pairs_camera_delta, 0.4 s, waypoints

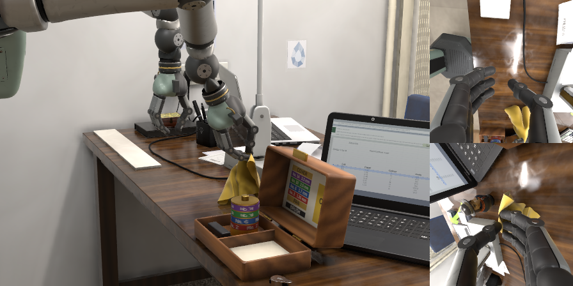R 72 20 1549, 43 81 39, -81 54 -22, 0, tips 0 -8 144, 23 7 146, 0 9 147, -23 7 146. L -118 -44 1751, 0 97 25, 92 -9 37, 22, tips 0 21 145, 23 -19 147, 0 -19 146, -23 -19 146. Base. Camera 529, 0 -97 -24

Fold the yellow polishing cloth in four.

R: position x=-17 y=+34 z=+2 rotation rx=+1.0 ry=+0.3 rz=-1.3 grip=+1 thumb thumb_x=+0 thumb_y=+1 thumb_z=-1 index index_x=+0 index_y=+0 index_z=+0 middle middle_x=+0 middle_y=-2 middle_z=+0 ring ring_x=+0 ring_y=+1 ring_z=-1 | L: position x=+0 y=+0 z=-1 grip=-1 thumb thumb_x=+0 thumb_y=+0 thumb_z=+0 index index_x=+0 index_y=+0 index_z=+0 middle middle_x=+0 middle_y=-1 middle_z=+0 ring ring_x=+0 ring_y=+0 ring_z=+0 | base forward=+0 left=+0 turn_left=+0.0
